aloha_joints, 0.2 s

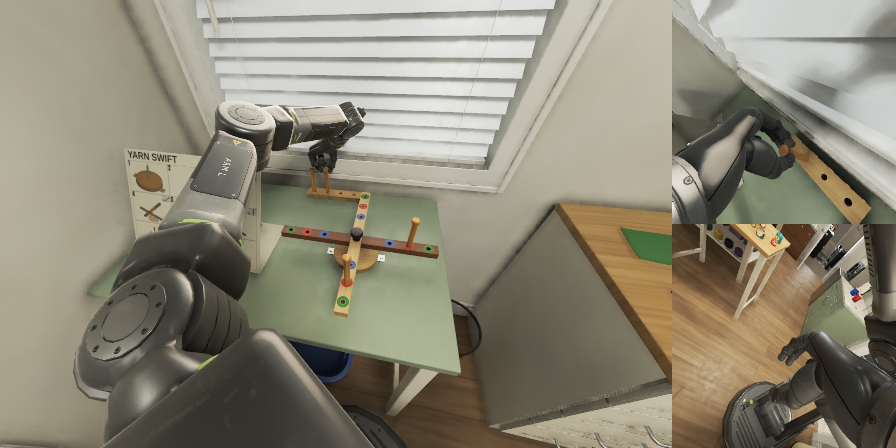R joints 139 59 -127 134 -52 110 33, 223 -304 1042, 0 -1 -100, -83 -56 0, 44, tips 15 17 125, 24 76 126, 6 76 125, -10 40 66, -21 39 60. L joints 104 51 -120 54 71 -82 110, 544 603 942, 9 2 -100, 22 -98 0, 10, tips 15 -33 124, 24 -54 124, 6 -61 125, -10 -40 63, -21 -39 57. Torso joints 288. Base. Head 45 43. Camera 72 60 1382, 49 52 -70, 71 -70 -3
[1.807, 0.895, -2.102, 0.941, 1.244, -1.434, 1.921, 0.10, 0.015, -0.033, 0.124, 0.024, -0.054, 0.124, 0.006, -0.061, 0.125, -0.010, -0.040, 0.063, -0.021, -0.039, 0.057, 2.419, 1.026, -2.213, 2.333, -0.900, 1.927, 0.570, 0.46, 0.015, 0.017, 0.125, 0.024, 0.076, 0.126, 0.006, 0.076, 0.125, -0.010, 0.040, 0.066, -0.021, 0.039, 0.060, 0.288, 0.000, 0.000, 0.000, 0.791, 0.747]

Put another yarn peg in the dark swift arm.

[1.842, 0.898, -2.103, 0.946, 1.245, -1.460, 1.902, 0.00, 0.016, -0.042, 0.122, 0.023, -0.050, 0.123, 0.006, -0.055, 0.123, -0.010, -0.040, 0.061, -0.020, -0.040, 0.055, 2.419, 1.026, -2.213, 2.333, -0.900, 1.927, 0.570, 0.46, 0.015, 0.017, 0.125, 0.024, 0.076, 0.126, 0.006, 0.076, 0.125, -0.010, 0.040, 0.067, -0.021, 0.039, 0.059, 0.288, 0.000, 0.000, 0.000, 0.790, 0.747]
